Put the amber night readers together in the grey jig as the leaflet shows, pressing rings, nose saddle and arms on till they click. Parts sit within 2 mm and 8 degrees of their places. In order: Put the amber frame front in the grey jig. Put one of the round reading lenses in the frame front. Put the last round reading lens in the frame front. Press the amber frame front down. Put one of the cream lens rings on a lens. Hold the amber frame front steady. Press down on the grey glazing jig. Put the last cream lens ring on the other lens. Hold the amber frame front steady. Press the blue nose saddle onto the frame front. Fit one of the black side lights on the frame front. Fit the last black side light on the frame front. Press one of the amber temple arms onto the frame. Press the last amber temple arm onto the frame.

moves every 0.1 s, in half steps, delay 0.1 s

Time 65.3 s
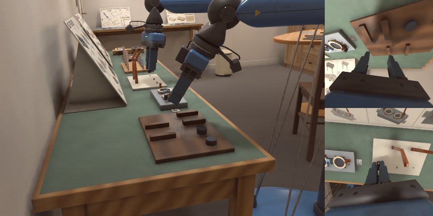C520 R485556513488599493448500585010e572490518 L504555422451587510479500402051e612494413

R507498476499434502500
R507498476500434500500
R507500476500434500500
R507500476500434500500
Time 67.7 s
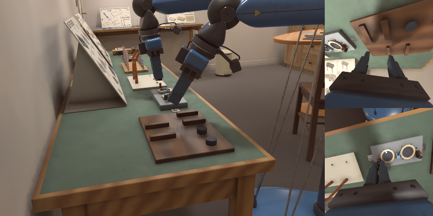C520 R493557487514599502520500402010e561484507 L504555422451587510479500402051e612494413

hold
R500500500
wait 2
R500502500
R500504500
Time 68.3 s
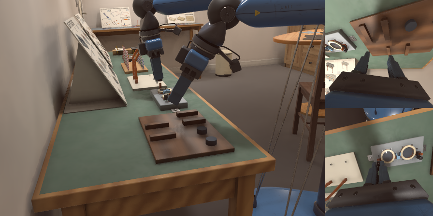C520 R493558487513599502521499402010e561485507 L504555422451587510479500402051e612494413

R498506499
R498508499
R498510499
R500510500
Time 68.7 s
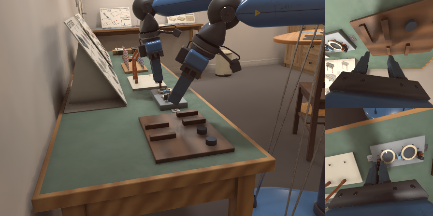C520 R493560486514599502521499402010e560484506 L504555422451587510479500402051e612494413

R500506500
R500504500
R500502500
hold
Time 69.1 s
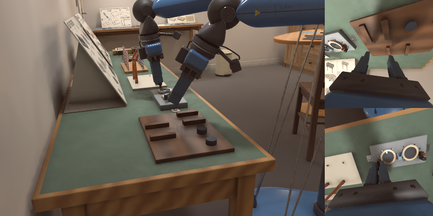C520 R493561486514599502521499402010e559484506 L504555422451587510479500402051e612494413

hold
R500504500
R500508500
R500512500
R500516500
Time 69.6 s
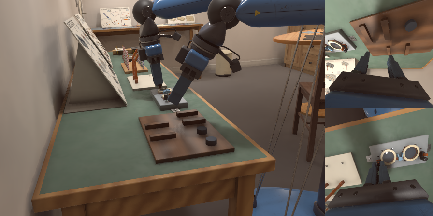C520 R493563486514599502521499402010e559484506 L504555422451587510479500402051e612494413

R502514501
R500508500500498500510
R500502500500498500507
hold
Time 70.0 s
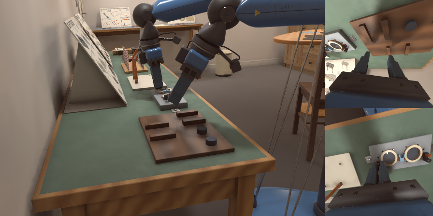C520 R493565486514599502522499402010e558483506 L504555422451587510479500402051e612494413

hold
hold
R502500501
hold
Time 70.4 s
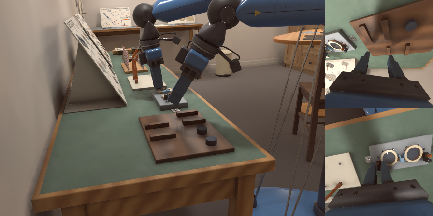C520 R492565486514599502522499402017e558483506 L504555422451587510479500402051e612494413

hold
hold
R500492500
R500484500
R499476506501502503500
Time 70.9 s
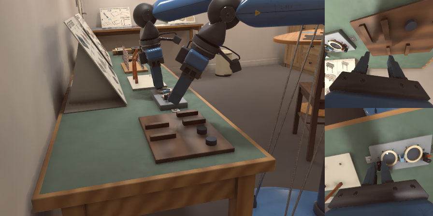C520 R493564487513599502522499402017e559483506 L504555422451587510479500402051e612494413

R497472514501502507500
R493472528497500514500
R491476541495500520503
R489484553494500527500
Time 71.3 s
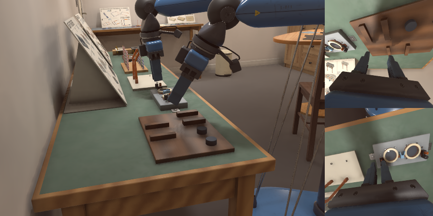C520 R492559490508600502521500402017e564486508 L504555422451587511479500402051e612494413

R485494563494500531505
R483498566493500533500
R482496568492500535500
R482496568494500536500
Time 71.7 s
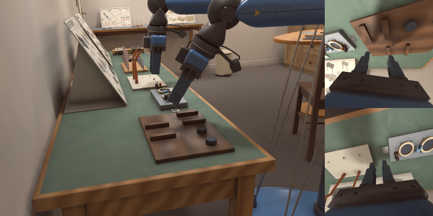C520 R488557503485599496521500402022e576491515 L504555422451587511479500402051e612494413

R483496566494500536504
R480498560494500531500
R478500552494500527500
R477502537497500521500
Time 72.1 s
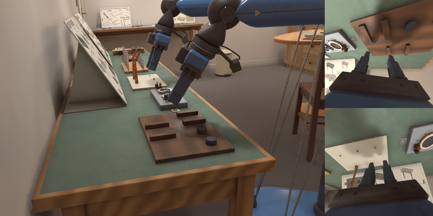C520 R484556517461592491522499402026e587494519 L504555422451587511479500402051e612494413

R477502524498502515500
R481502513
R487502502498500503500
hold
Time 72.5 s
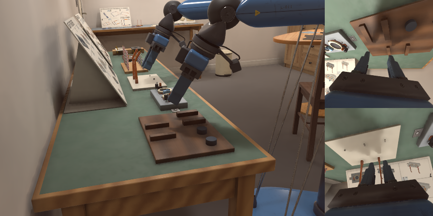C520 R480556523451587489521500402026e587494520 L504555422451587510479500402051e612494413

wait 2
R500500500
hold
R494500499
R488500498
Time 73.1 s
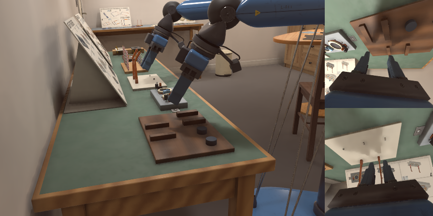C520 R479557523450586489521499402026e586494520 L504555422451587510479500402051e612494413

R480502495
R472502493
R471502495
R474500497502500501475
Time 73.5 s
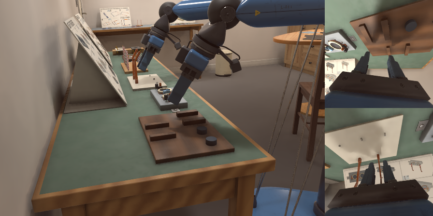C520 R474557522450586489521499402026e582493520 L504555422451587510479500402051e612494413

R486500497
R494498499
hold
hold
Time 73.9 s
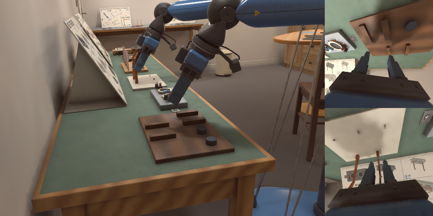C520 R471557521450586489521500402019e578492520 L504555422451587510479500402051e612494413

hold
hold
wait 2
R500496500
R500490500
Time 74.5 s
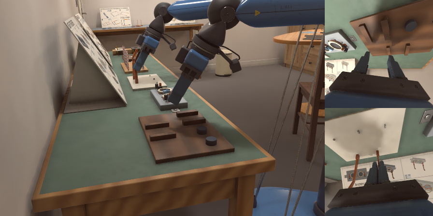C520 R471557521450586489521500402007e578492520 L504555422451587510479500402051e612494413

R501478498
R502466497
R506458490
R510454478
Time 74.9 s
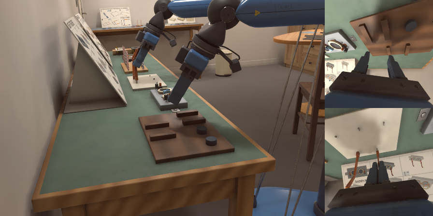C520 R471553521450586489521500402007e579492520 L504555422451587510479500402051e612494413

R517462457
R527476440
R534488423
R540496412
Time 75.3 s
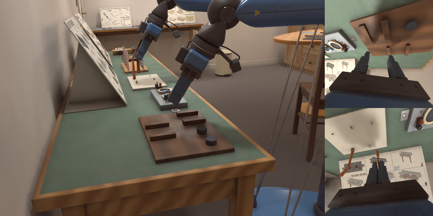C520 R475545512450586490521500402007e584493518 L504555422451587510479500402051e612494413

R543500407
R543500407
R541500406
R541500406
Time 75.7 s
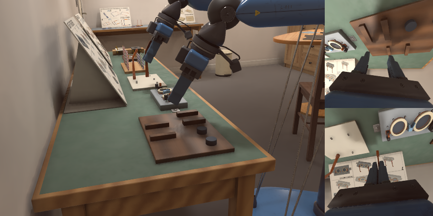C520 R484544492450586490521501402007e592494516 L504555422451587510479500402051e612494413

R543502407
R542500409
R538502411
R537504418
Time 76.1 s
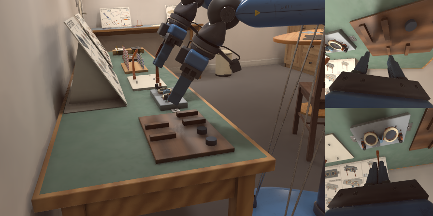C520 R493545472450586490521501402007e594494514 L504555422451587510479500402051e612494413

R530506434
R522508453
R513510473
R504508489
